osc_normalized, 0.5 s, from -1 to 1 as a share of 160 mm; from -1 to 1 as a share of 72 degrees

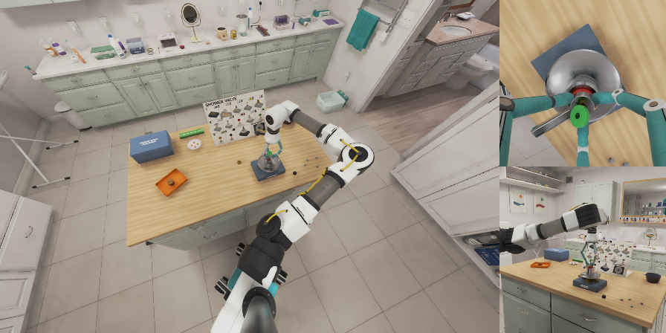R 251 -618 1036, -3 1 -100, -18 -98 0, 26, tips 0 -20 199, 17 10 199, -16 10 199. Base. Head -59 58. Camera 54 -71 1839, 27 -45 -85, -85 -52 0

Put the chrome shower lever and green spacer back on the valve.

[0.002, -0.003, 0.197, 0.000, 0.000, -0.009, 0.56, 0.000, -0.085, 0.009, 0.094, 0.059, 0.016, -0.088, 0.051, 0.015, 0.000, 0.000, 0.000, 0.000, 0.000]
